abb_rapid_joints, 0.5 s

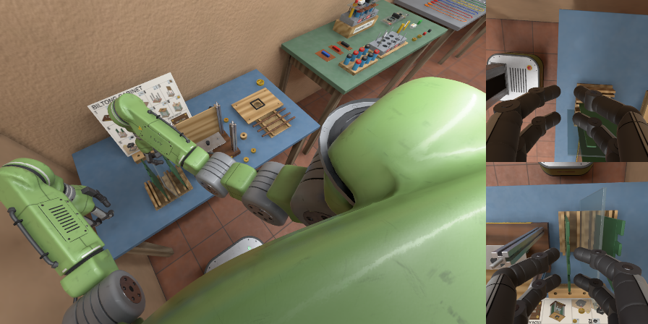R joints -24 31 17 62 123 144 55, 575 17 1015, 0 -1 -100, -2 100 -1, 16, tips 18 -16 146, 18 16 146, -18 16 146, -18 -16 146. L joints 8 -29 91 49 122 145 -63, 462 254 1053, 0 0 -100, 100 6 0, 15, tips 18 15 147, 18 -16 147, -18 -15 146, -18 15 146. Torso joints 836. Base. Camera 91 -33 1664, 39 -27 -88, -56 -83 0
T_ROB_R: MoveAbsJ [-23.8,31.4,17.5,61.8,122.6,143.6,55.5], vmax, fine, tool0;
T_ROB_R: g_MoveTo 15.5;
T_ROB_R: Set_thumb [18.3,-15.6,146.4];
T_ROB_R: Set_index [18.4,15.9,146.2];
T_ROB_R: Set_middle [-18.4,15.7,146.3];
T_ROB_R: Set_ring [-18.4,-15.6,146.4];
T_ROB_L: MoveAbsJ [8.3,-29.1,91.2,49.4,122.2,145.0,-62.9], vmax, fine, tool0;
T_ROB_L: g_MoveTo 14.7;
T_ROB_L: Set_thumb [18.5,15.2,146.6];
T_ROB_L: Set_index [18.4,-15.5,146.5];
T_ROB_L: Set_middle [-18.4,-15.0,146.3];
T_ROB_L: Set_ring [-18.4,15.2,146.4];
Set_torso [836.1];
Set_base [0.0,0.0,0.0];

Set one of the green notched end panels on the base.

T_ROB_R: MoveAbsJ [-24.6,37.4,7.8,56.5,131.0,129.0,66.3], vmax, fine, tool0;
T_ROB_R: g_MoveTo 13.0;
T_ROB_R: Set_thumb [18.3,-13.6,146.4];
T_ROB_R: Set_index [18.4,13.9,146.2];
T_ROB_R: Set_middle [-18.4,13.7,146.3];
T_ROB_R: Set_ring [-18.4,-13.6,146.4];
T_ROB_L: MoveAbsJ [8.4,-29.5,91.3,49.7,122.3,144.9,-62.9], vmax, fine, tool0;
T_ROB_L: g_MoveTo 15.1;
T_ROB_L: Set_thumb [18.5,15.4,146.6];
T_ROB_L: Set_index [18.4,-15.9,146.5];
T_ROB_L: Set_middle [-18.4,-15.4,146.4];
T_ROB_L: Set_ring [-18.4,15.5,146.5];
